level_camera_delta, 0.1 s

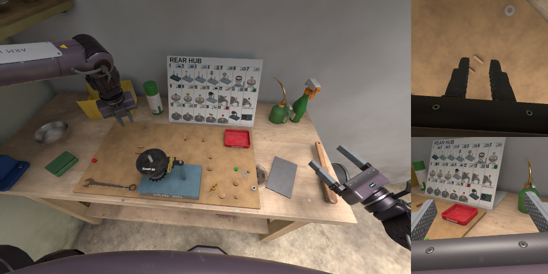R 359 408 257, -44 0 90, 90 0 44, 110. L -310 460 456, -9 98 15, 86 0 50, 25. Base. Camera 623, 0 78 63, 100 0 0

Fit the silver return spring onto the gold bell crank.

R500500500500500500500 L469527535504487502500 B500500500
